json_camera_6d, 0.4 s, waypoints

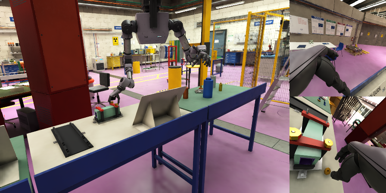R -271 66 1552, 4 96 28, -99 7 -11, 38, tips 15 20 125, 23 74 125, 5 73 125, -11 40 66, -27 38 59. L 392 -236 1253, -55 79 -26, -42 1 91, 96, tips 15 12 123, 26 -105 124, 5 -106 125, -16 -106 122, -40 -102 103. Base. Camera 569, -4 -96 -28
{"right": {"position": [-0.271, 0.066, 1.552], "rotation": [0.124, 0.276, -0.953, -0.992, 0.072, -0.108], "gripper": 0.038, "thumb": [0.015, 0.020, 0.125], "index": [0.023, 0.074, 0.125], "middle": [0.005, 0.073, 0.125], "ring": [-0.011, 0.040, 0.066], "little": [-0.027, 0.038, 0.059]}, "left": {"position": [0.392, -0.236, 1.253], "rotation": [-0.721, -0.608, -0.333, -0.423, 0.007, 0.906], "gripper": 0.096, "thumb": [0.015, 0.012, 0.123], "index": [0.026, -0.105, 0.124], "middle": [0.005, -0.106, 0.125], "ring": [-0.016, -0.106, 0.122], "little": [-0.040, -0.102, 0.103]}, "base": [0.000, 0.000, 0.000]}

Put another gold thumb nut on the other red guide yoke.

{"right": {"position": [-0.265, 0.128, 1.568], "rotation": [0.074, 0.279, -0.957, -0.996, 0.064, -0.058], "gripper": 0.038, "thumb": [0.015, 0.020, 0.125], "index": [0.023, 0.074, 0.125], "middle": [0.005, 0.073, 0.125], "ring": [-0.011, 0.040, 0.066], "little": [-0.027, 0.038, 0.059]}, "left": {"position": [0.392, -0.236, 1.252], "rotation": [-0.721, -0.608, -0.333, -0.423, 0.007, 0.906], "gripper": 0.096, "thumb": [0.015, 0.012, 0.123], "index": [0.026, -0.105, 0.124], "middle": [0.005, -0.106, 0.125], "ring": [-0.016, -0.106, 0.122], "little": [-0.040, -0.102, 0.103]}, "base": [0.000, 0.000, 0.000]}
